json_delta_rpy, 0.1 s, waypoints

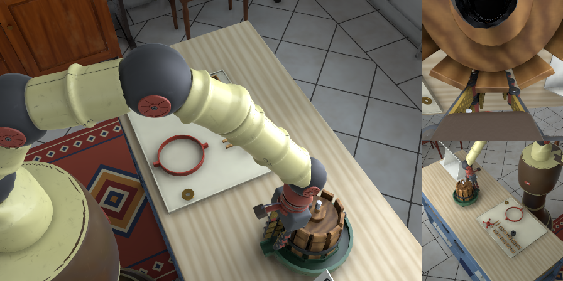R 505 -351 96, -16 6 -98, -32 -95 0, 24. Base. Camera 127 -645 1163, 34 48 -81, 78 -62 -5

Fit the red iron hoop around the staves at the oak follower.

{"arm": {"position": {"x": 0.0, "y": 0.0, "z": 20.0}, "rotation": {"roll": 0.0, "pitch": -0.1, "yaw": -0.1}}, "base": {"forward": -0.2, "left": -0.2, "turn_left": 0.0}}
